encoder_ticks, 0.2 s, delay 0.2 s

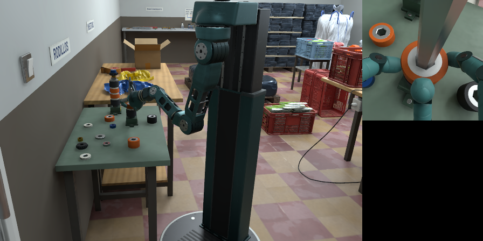R joints 96 11 105 32 -49 102, 45 -552 100, -25 -73 -64, -79 54 -30, 50, tips 0 -36 144, 36 21 155, 19 -11 99. Torso joints 599. Base. Camera 1015 725 636, -68 -64 -36, -69 73 2
3135,2169,3243,2413,1487,3213,50,0,-36,144,36,21,155,19,-11,99,599,0,0,2048

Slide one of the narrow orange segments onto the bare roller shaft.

3135,2169,3245,2413,1485,3214,62,0,-51,147,40,23,153,19,-10,99,599,0,0,2048
